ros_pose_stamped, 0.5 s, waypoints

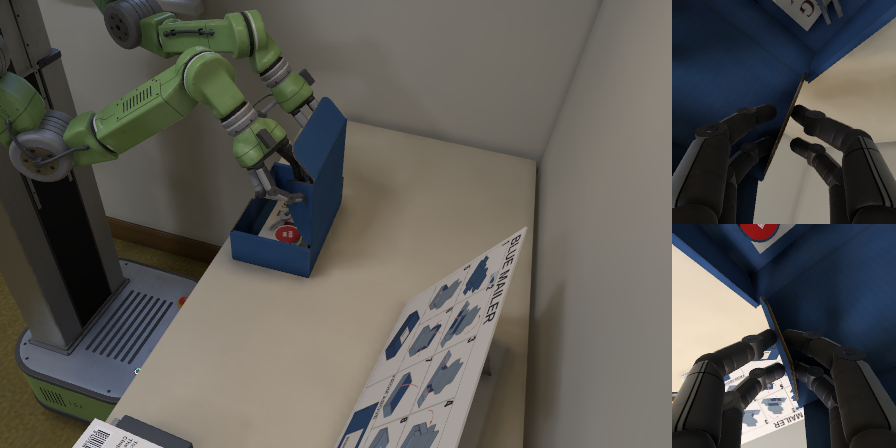R 567 -66 185, 66 -2 -76, 40 85 33, 3, tips 18 -13 146, 18 6 144, -18 12 145, -18 -7 144. L 559 127 185, 65 7 -76, -47 81 -33, 12, tips 19 13 146, 18 -15 147, -18 -16 147, -18 15 146. Base. Camera 823 -787 802, -18 72 -67, 95 30 6
right_pose: {position: {x: 0.5668, y: -0.0659, z: 0.1845}, orientation: {x: 0.255, y: 0.901, z: 0.085, w: 0.339}}
right_gripper: {position: 0.0030}
right_thumb: {thumb_x: 0.0184, thumb_y: -0.0132, thumb_z: 0.1456}
right_index: {index_x: 0.0184, index_y: 0.0058, index_z: 0.1437}
right_middle: {middle_x: -0.0184, middle_y: 0.0117, middle_z: 0.1454}
right_ring: {ring_x: -0.0184, ring_y: -0.0067, ring_z: 0.1436}
left_pose: {position: {x: 0.5585, y: 0.1272, z: 0.1846}, orientation: {x: -0.295, y: 0.889, z: -0.075, w: 0.342}}
left_gripper: {position: 0.0123}
left_thumb: {thumb_x: 0.0185, thumb_y: 0.0133, thumb_z: 0.1464}
left_index: {index_x: 0.0184, index_y: -0.0150, index_z: 0.1467}
left_middle: {middle_x: -0.0184, middle_y: -0.0160, middle_z: 0.1471}
left_ring: {ring_x: -0.0184, ring_y: 0.0145, ring_z: 0.1463}
base: {forward: 0.0000, left: 0.0000, turn_left: 0.000}

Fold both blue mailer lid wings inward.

right_pose: {position: {x: 0.5670, y: -0.0872, z: 0.1854}, orientation: {x: -0.076, y: 0.939, z: 0.147, w: 0.302}}
right_gripper: {position: 0.0076}
right_thumb: {thumb_x: 0.0184, thumb_y: -0.0127, thumb_z: 0.1461}
right_index: {index_x: 0.0184, index_y: 0.0106, index_z: 0.1454}
right_middle: {middle_x: -0.0184, middle_y: 0.0113, middle_z: 0.1460}
right_ring: {ring_x: -0.0184, ring_y: -0.0110, ring_z: 0.1460}
left_pose: {position: {x: 0.5568, y: 0.1472, z: 0.1851}, orientation: {x: 0.032, y: 0.941, z: -0.138, w: 0.306}}
left_gripper: {position: 0.0113}
left_thumb: {thumb_x: 0.0187, thumb_y: 0.0114, thumb_z: 0.1456}
left_index: {index_x: 0.0184, index_y: -0.0147, index_z: 0.1462}
left_middle: {middle_x: -0.0184, middle_y: -0.0121, middle_z: 0.1460}
left_ring: {ring_x: -0.0184, ring_y: 0.0148, ring_z: 0.1464}
base: {forward: -0.0001, left: -0.0001, turn_left: 0.000}
